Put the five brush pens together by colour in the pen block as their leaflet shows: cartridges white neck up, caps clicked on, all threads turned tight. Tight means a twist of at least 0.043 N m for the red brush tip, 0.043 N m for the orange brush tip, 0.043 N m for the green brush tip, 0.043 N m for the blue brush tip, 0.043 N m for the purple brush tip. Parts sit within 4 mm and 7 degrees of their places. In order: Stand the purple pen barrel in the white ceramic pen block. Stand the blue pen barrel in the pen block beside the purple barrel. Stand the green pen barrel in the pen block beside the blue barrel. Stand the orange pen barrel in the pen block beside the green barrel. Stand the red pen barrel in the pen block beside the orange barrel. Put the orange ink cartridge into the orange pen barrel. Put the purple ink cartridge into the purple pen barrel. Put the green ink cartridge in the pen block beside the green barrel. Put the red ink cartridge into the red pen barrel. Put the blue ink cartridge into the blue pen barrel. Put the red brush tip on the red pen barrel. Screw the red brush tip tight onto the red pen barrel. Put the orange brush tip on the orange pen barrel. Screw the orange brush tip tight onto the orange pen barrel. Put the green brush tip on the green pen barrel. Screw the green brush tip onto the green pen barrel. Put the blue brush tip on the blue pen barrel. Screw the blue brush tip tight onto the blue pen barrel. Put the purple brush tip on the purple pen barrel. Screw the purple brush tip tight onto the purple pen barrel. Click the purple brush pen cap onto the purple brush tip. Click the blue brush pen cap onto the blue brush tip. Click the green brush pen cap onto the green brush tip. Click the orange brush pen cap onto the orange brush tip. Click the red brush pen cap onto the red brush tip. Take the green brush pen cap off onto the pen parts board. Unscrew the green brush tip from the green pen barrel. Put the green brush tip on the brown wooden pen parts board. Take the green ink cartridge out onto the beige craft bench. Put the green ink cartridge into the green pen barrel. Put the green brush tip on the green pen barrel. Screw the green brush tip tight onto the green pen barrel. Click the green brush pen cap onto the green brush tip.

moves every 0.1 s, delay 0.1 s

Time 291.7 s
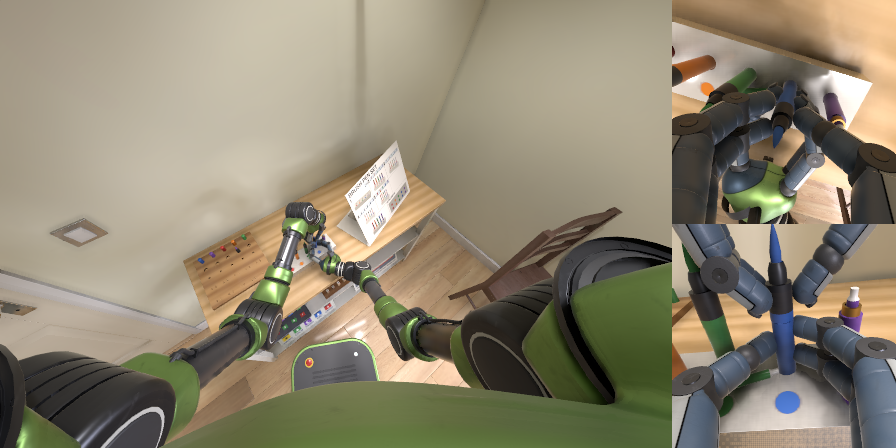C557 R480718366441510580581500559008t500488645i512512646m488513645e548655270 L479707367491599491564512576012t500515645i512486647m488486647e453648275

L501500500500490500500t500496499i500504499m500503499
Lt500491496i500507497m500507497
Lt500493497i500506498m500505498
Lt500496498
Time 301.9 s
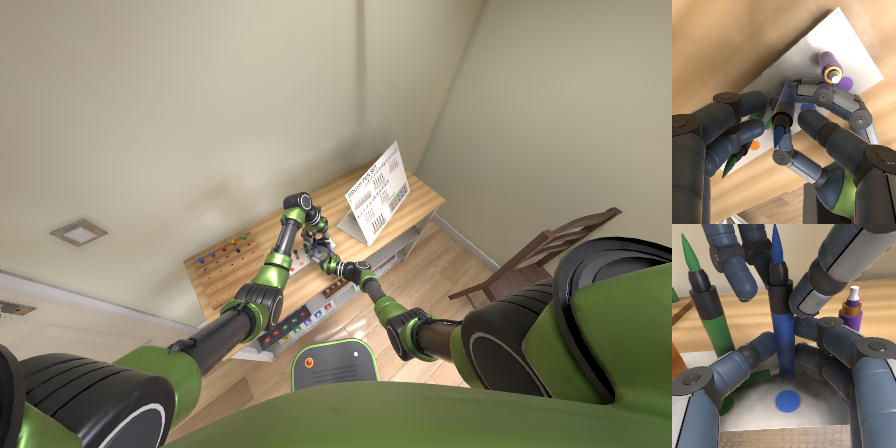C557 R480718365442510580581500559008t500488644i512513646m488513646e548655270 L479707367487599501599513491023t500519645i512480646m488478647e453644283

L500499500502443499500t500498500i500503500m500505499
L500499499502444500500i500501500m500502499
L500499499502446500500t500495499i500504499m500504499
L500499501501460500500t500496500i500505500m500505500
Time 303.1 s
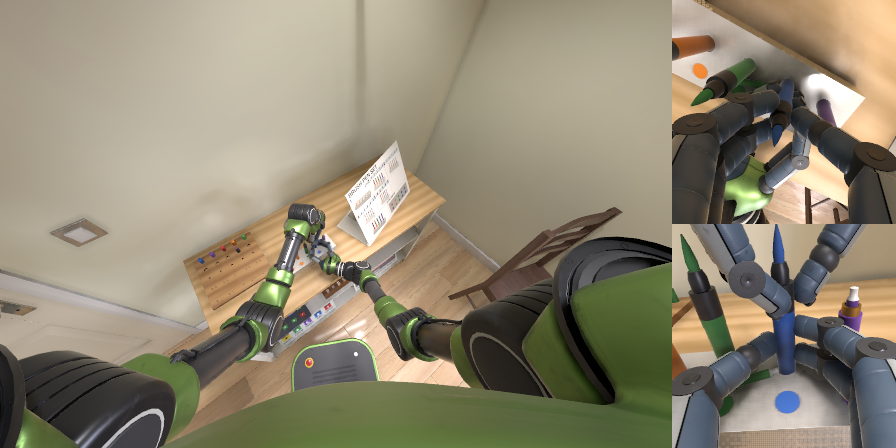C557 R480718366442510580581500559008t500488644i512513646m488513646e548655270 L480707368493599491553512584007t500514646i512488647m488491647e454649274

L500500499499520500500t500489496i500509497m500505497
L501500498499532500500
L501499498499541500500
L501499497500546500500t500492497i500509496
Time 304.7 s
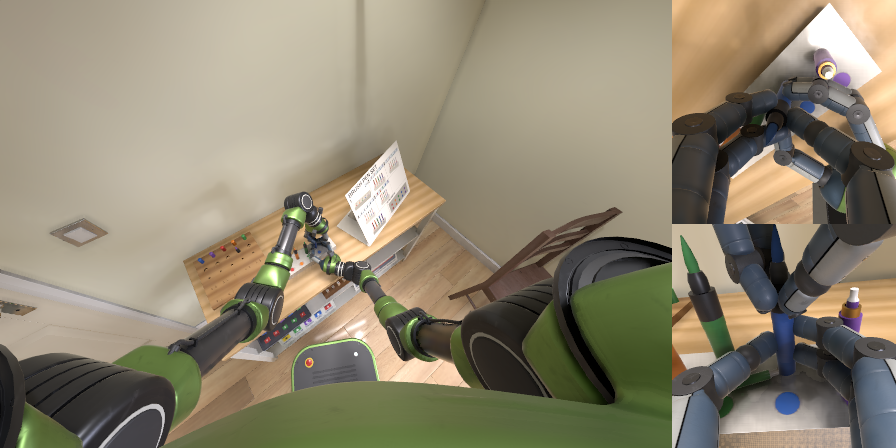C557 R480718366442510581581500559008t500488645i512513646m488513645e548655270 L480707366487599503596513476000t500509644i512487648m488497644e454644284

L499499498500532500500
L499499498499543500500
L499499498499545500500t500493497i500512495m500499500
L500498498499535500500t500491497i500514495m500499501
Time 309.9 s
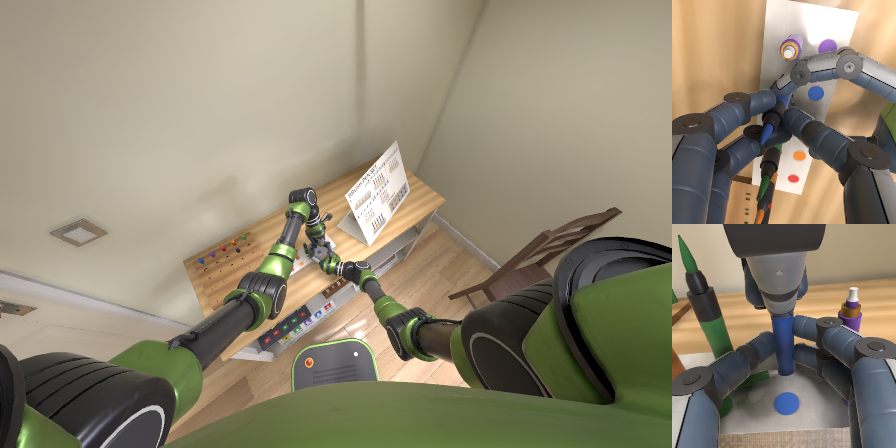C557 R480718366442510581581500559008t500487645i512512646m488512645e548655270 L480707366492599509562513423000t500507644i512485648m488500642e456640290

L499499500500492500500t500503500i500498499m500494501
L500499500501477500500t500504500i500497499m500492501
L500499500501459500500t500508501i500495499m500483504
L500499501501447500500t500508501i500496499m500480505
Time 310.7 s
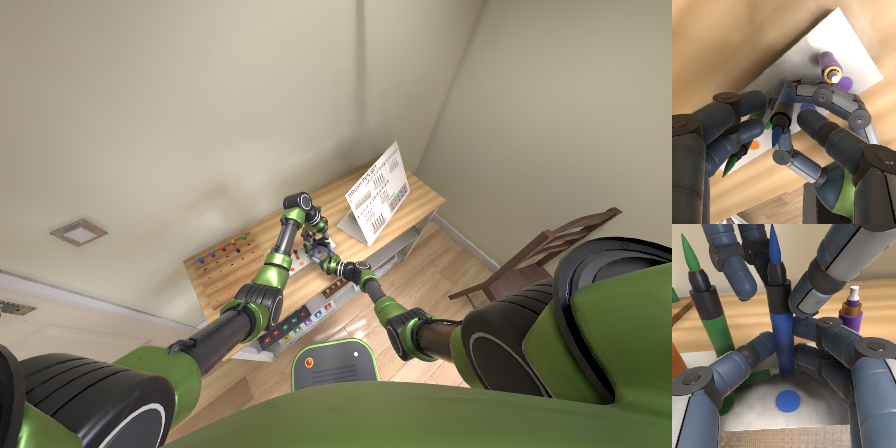C557 R480718365442511580581500559008t500488645i512512646m488512645e548655270 L479707367487599502598513482023t500519645i512479647m488478646e453644283

L500500500502443500500t500498500i500504500
L499499499502444500500m500506500
L500499499502446500500t500497499i500503499m500503499
L501499500501460499500t500498500i500503500m500503500
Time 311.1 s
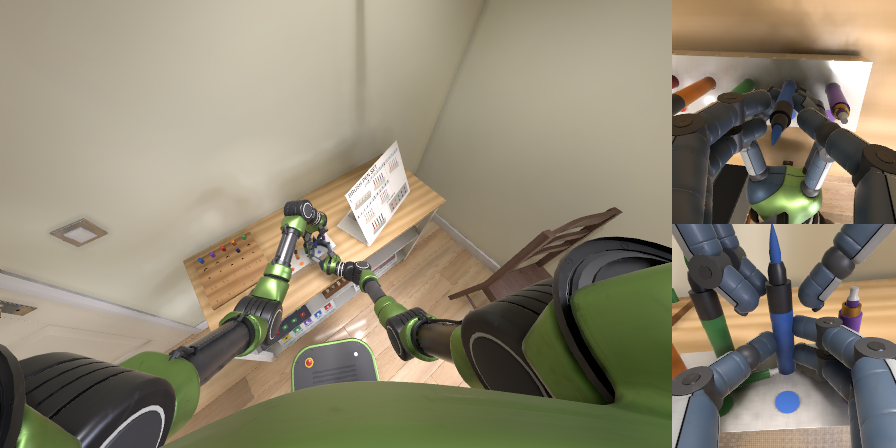C557 R480718365441510580581500559008t500488645i512512646m488512645e548655270 L479707367489599493580513559019t500518645i512483647m488481647e453648276

L502500501501477499500t500496500i500505500m500505500
L500499501501491500500
Lt500496500i500505500m500505500
L500499499t500496501i500499500m500505500
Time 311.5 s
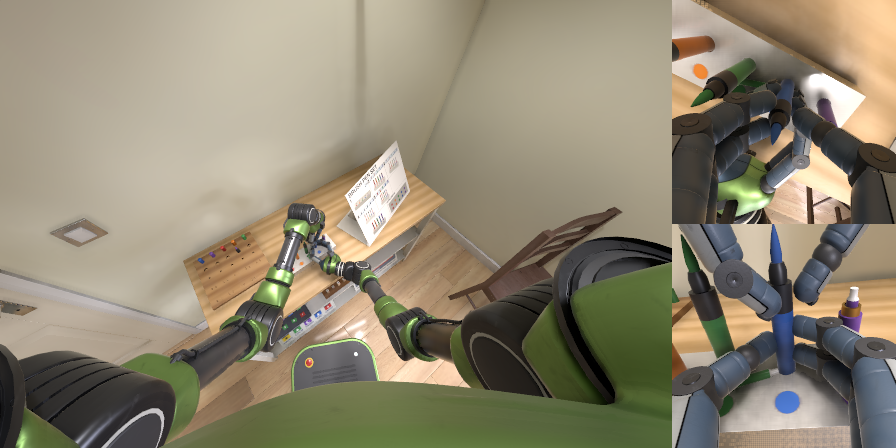C557 R480718366442510580581500559008t500488645i512512646m488512645e548655270 L480707368493599491554512584012t500515645i512486647m488485647e453649274

L500500499500500500500t500496501m500505500
Lt500501500m500505500
L500499498500502500500
L500499498500510500500t500494497i500506498m500504498
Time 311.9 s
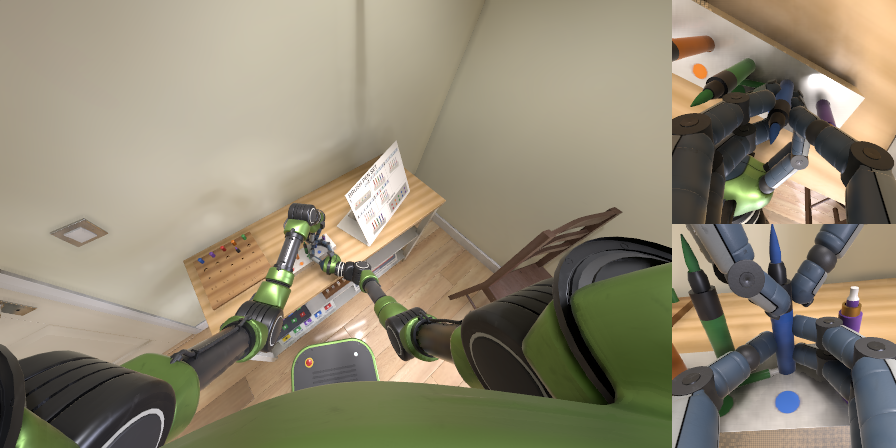C557 R480718366442510580581500559008t500488645i512512646m488512645e548655270 L480707368493599491553511584007t500512646i512485647m488490647e454649274

L501500498500520500500t500489496i500508497m500506496
L501500498499532500500m500505497
L501499498499541501500i500508497m500506497
L501499498499546500500t500491497i500509497m500505498
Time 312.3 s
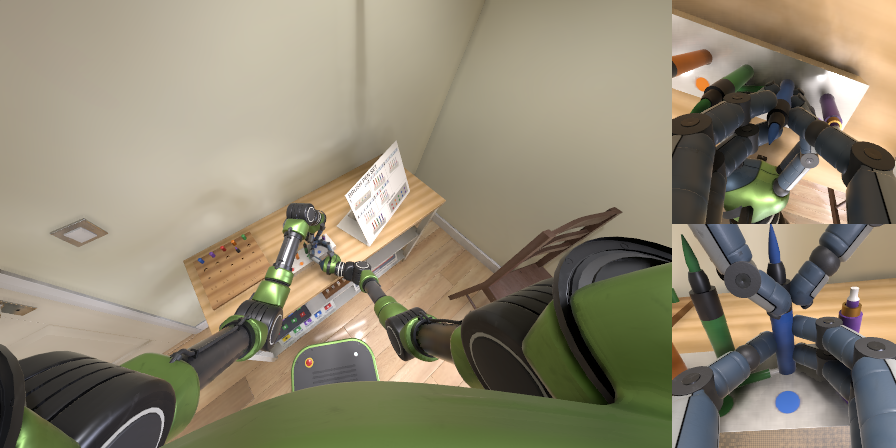C557 R480718365441510580581500559008t500487645i512512646m488512645e548655270 L480707367491599492565512575004t500510645i512486647m488492646e453648275

L501499497499547500500
L500499498499547500500i500510497
L500499497499546500500i500510496
L500498498499541500500i500511496m500501500
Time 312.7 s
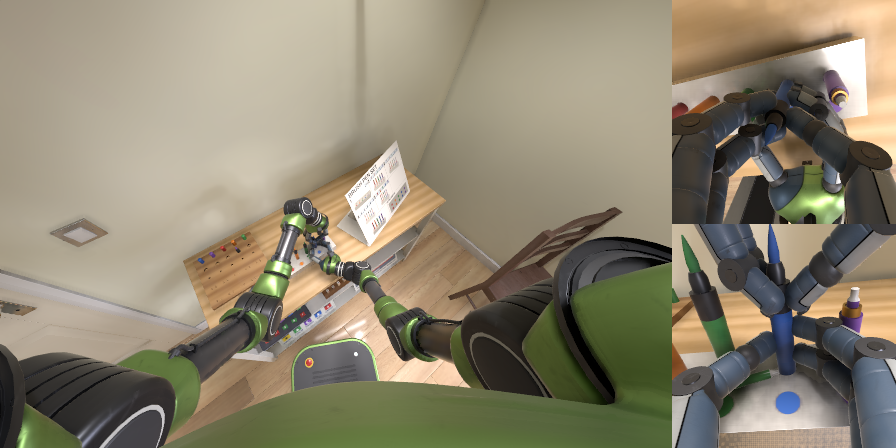C557 R480718365442510580581499559008t500487645i512512646m488512645e548655270 L480707367487599498597513521001t500509645i512486647m488495645e453646279

L500499498499533499500t500491496i500513495m500501500
L500499499500520499500t500489495i500515494
L500499499500509500500m500499501
Li500516493
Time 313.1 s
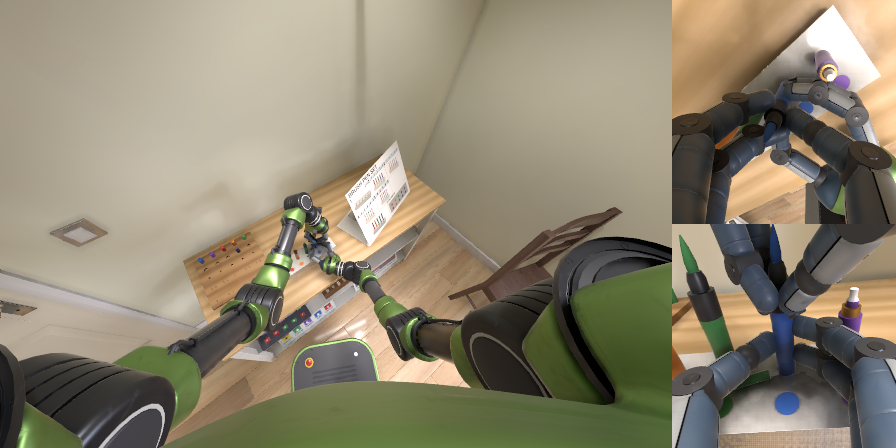C557 R480718366442510581581500559008t500487645i512512646m488512645e548655270 L480707366488599503597513478000t500508644i512485647m488498644e454644284

Li500517493
hold
L500499499500503500500
L499499499500517500500
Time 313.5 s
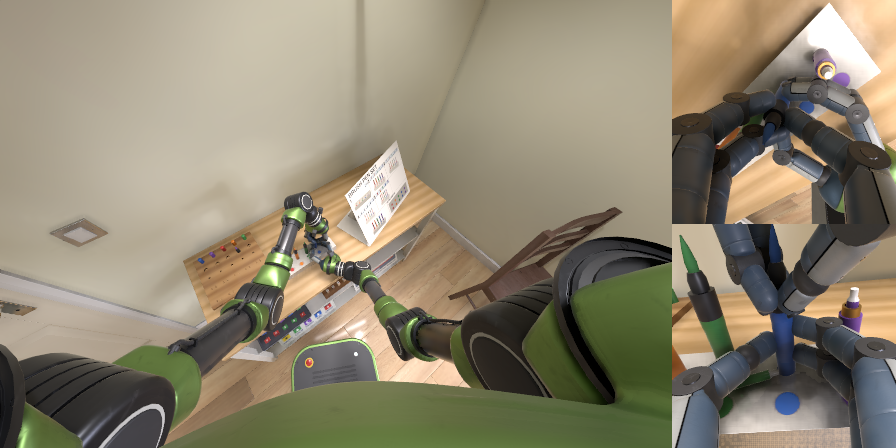C557 R480718366442510581581500559008t500487645i512512646m488512645e548655270 L480707366487599503596513476000t500508644i512485647m488498644e454644284

L499499498500532500500t500489495i500512495m500503498
L499499498499543500500
L499498497499545500500
L499498498499535500500i500513495m500501500
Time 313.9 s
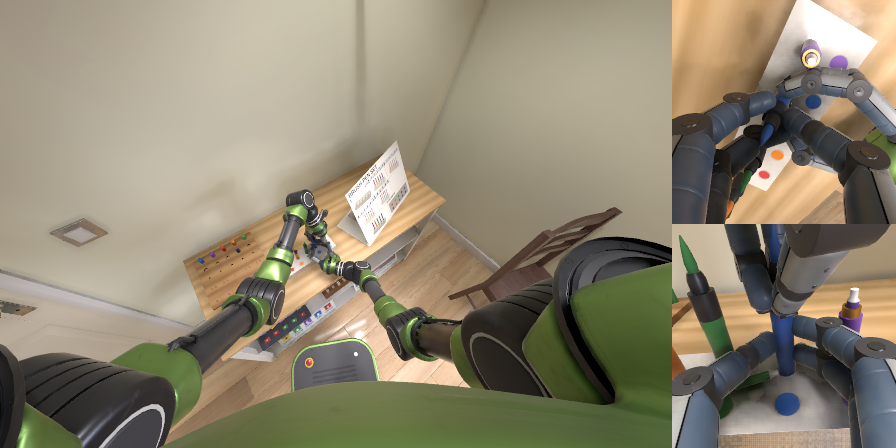C557 R480718366442510581581500559008t500487645i512512646m488512645e548655270 L480707366489599508580513441000t500507644i512485647m488500643e455642287

Rt500518492i500484493m500487495 L499498498499522500500t500493497i500510497m500500501
Rt500506498i500495498m500496499 L500499499500510501500t500498499i500504499m500499501
Rt500499500i500501500m500501500 L500499499500504501500t500501500i500500499m500498501
Rt500498500i500502500m500502500 Lt500502500i500499499m500496500
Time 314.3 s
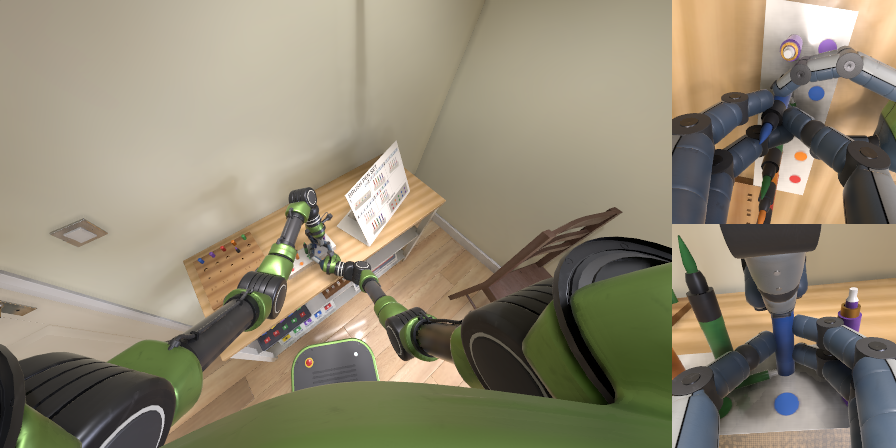C557 R480718366442510581581500559009t500487645i512513646m488512645e548655270 L480707366492599510562513422000t500507644i512484648m488501643e456640290

Rt500497500i500502500m500503500 Lt500503500i500498499m500494501
Rt500496500i500503500m500504500 Lt500504500i500497500m500493501
Lt500508501i500496500m500484504
Rm500501500 Lt500508501i500497499m500480505
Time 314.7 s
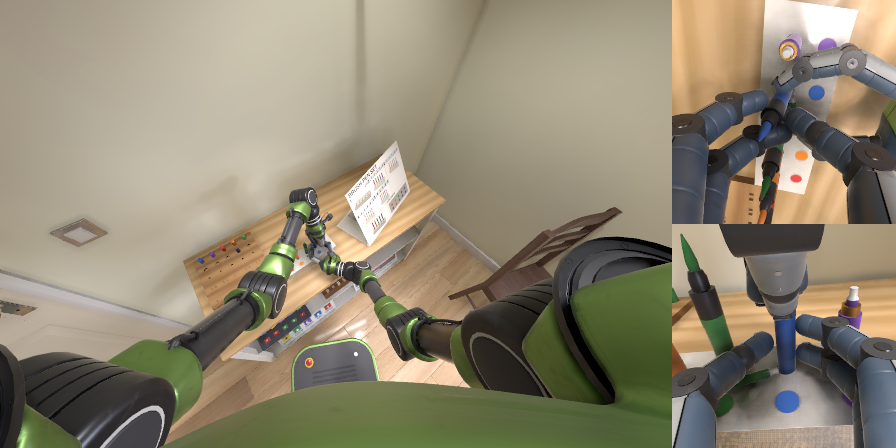C557 R480718365442510580581500559017t500483645i512517647m488517646e548655270 L480707366491599510561513422005t500511644i512480647m488499642e456639290

Rt500498500i500501500m500501500 Lm500479505
Rt500498500i500501500 Li500500499m500482503
R501499498i500501500m500501501 L500499499500498500500i500503500m500493501
R506498491i500501500m500501501 L500496498500489500500i500505500m500503500
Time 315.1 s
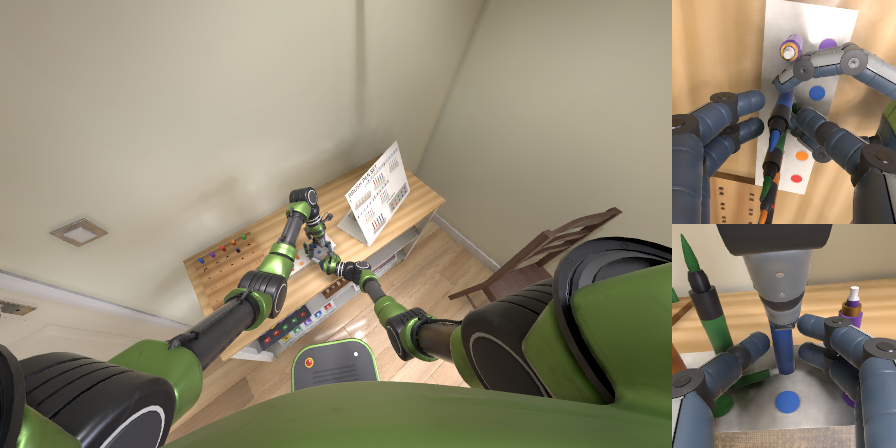C557 R480718365441510580581500559021t500480645i512518647m488518646e548655270 L480707366491599510561513422024t500518645i512478646m488476647e456639290

R514497484 L499493498500479500500i500504500m500507500
R524497488500497500500m500501500 L499490499500471500500
R532497498500494501500 L500488499500471500500t500503500i500498500m500500499
R532498510500494501500 L500483499500480500500
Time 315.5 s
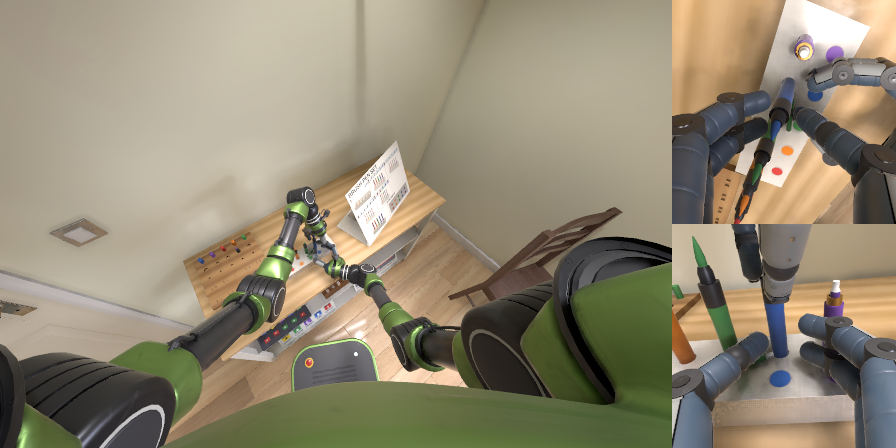C557 R486717362440511579580500561022t500480645i512519647m488519647e551656265 L480705366489599507579513441019t500518645i512482646m488481647e455641289

R526500516 L498478499500490500500t500503500m500498500
R515500513500498500500 L489473500501495500500
L476473499501495499500
L459481498500489499500
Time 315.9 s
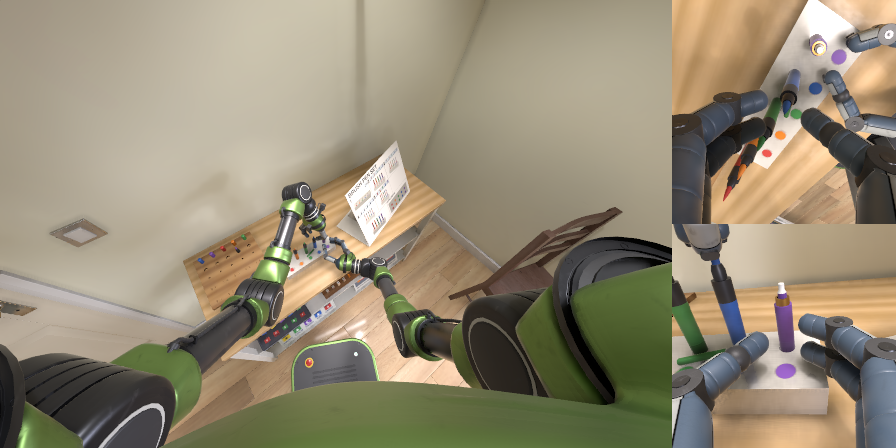C557 R494717366436510576576500564022t500480645i512519647m488520647e551655270 L477697366488599506587513453025t500521645i512480647m488479647e454642286

L444493497500482499500
L435503497500475499500
L431509498500469499500
L433511499500465499500
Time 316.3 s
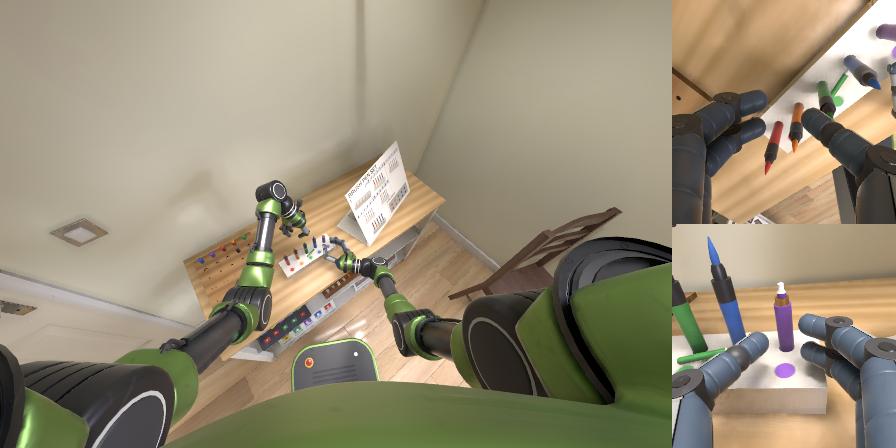C557 R494717366436510576576500565022t500480645i512519647m488520647e552655271 L458695366489599503596512475025t500522645i512480647m488479647e447645283

L435512499501464499500
L438513498501463500500
L439513498501463500500
L439514498501463499500
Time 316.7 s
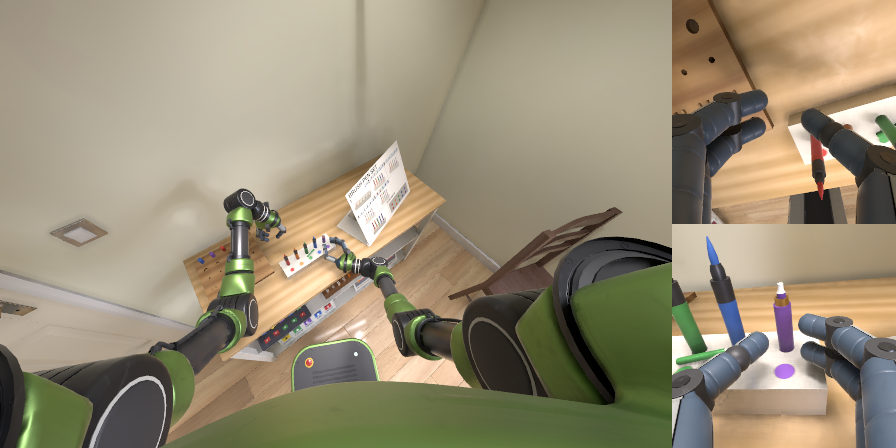C557 R494717366436510576576500565022t500480645i512519647m488520647e552655270 L434699366490599498597510521025t500522645i512480647m488479647e438647278

L437514498501463499500
L436515498501464499500
L436516498501467500500
L440517498501472500500
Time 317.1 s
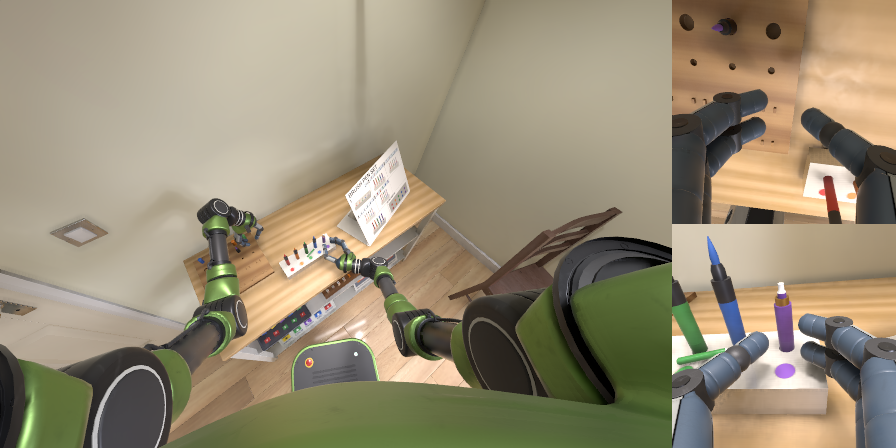C557 R494717366436510576576500565022t500480645i512519647m488520647e552655271 L411705365494600494578508562025t500522645i512480647m488479647e432647276

L448518498501478500500
L463520499501484500500
L478521499500490501500
L490515499500495501500
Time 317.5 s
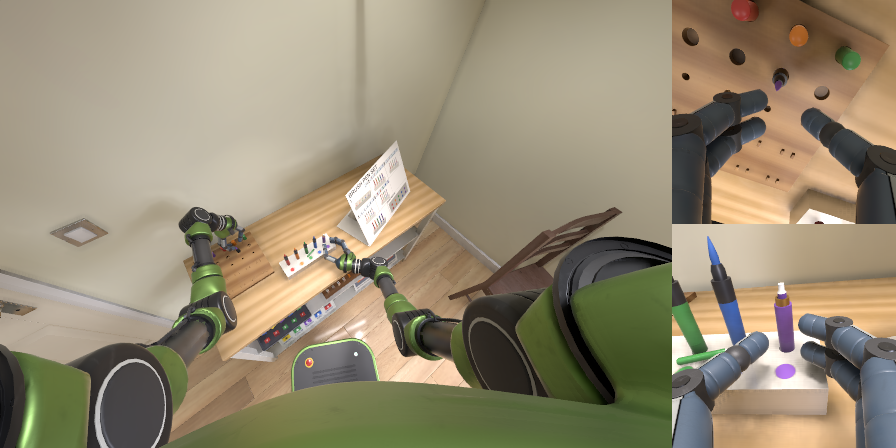C557 R494717366436510576576500564022t500480645i512519647m488520647e552655271 L394712365497600494558507581025t500522645i512480647m488479647e425645278

hold
hold
hold
hold
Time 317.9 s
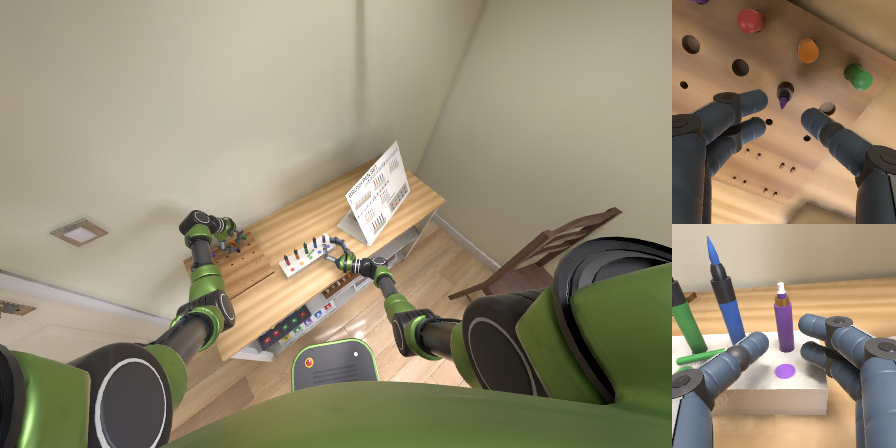C557 R494717366436510576576500564022t500480645i512519647m488520647e552655270 L392715365496600493556508583025t500522645i512480647m488479647e424644278

hold
R496500504 L501509499
R492500509501500500500 L501519499501500501500
R490500512 L501525499
R490501512 L500524500
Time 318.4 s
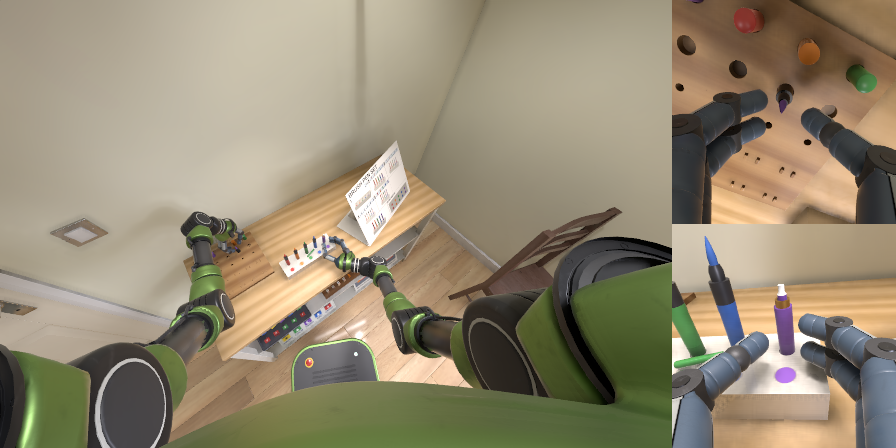C557 R493717368436510576576500564022t500480645i512519647m488519647e551654273 L392718365496600494556507582025t500522645i512480647m488479647e424644279

R492501510 L500519500
R494501507t500504500i500496500m500496500 L500513499t500496500i500504500m500505500
Rt500505500i500495500m500495500 L501506499t500495500i500505500
Rt500505500i500495500m500495500 Lt500495500i500505500m500505500
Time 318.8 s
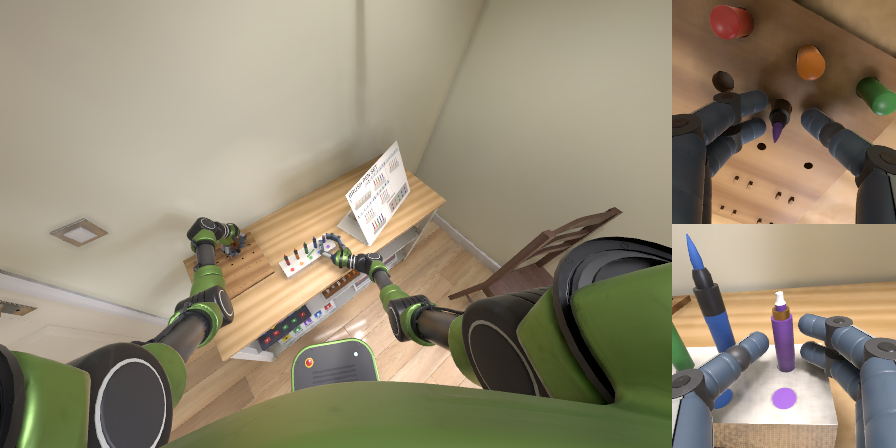C557 R490718372436510576576500564022t500480645i512519647m488519647e550653279 L392726365496600494556508582025t500522645i512480647m488479647e423643280

Rt500505500i500495500m500495500 Lt500495500i500505500m500506500
Rt500505500i500495500m500495500 Lt500495500i500505500m500505500
Rt500501499i500499499m500499499 Lt500495500i500505500m500506500
Rt500510495i500492496m500492496 Lt500495500i500505500m500506500
